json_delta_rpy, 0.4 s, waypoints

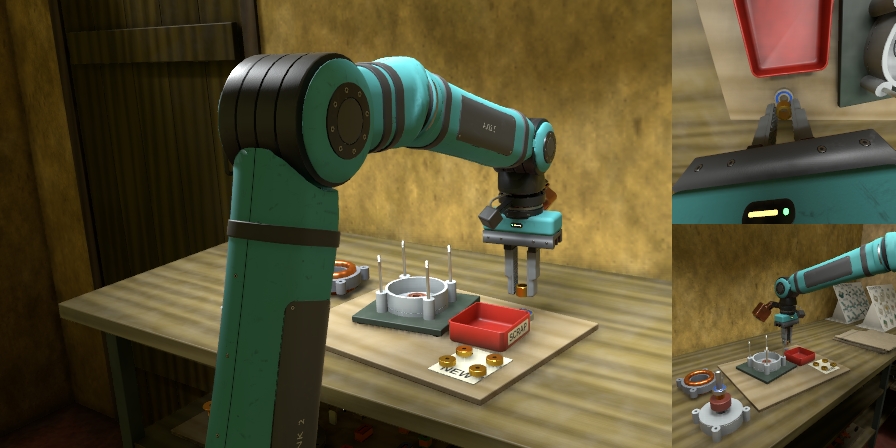R 765 -27 65, 0 0 -100, -1 100 0, 20. Camera -375 -445 509, 80 54 -26, 54 -84 -7

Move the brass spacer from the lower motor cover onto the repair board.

{"arm": {"position": {"x": 0.8, "y": -2.9, "z": -5.5}, "rotation": {"roll": -0.2, "pitch": -0.3, "yaw": 0.6}, "grip": 0.00}}
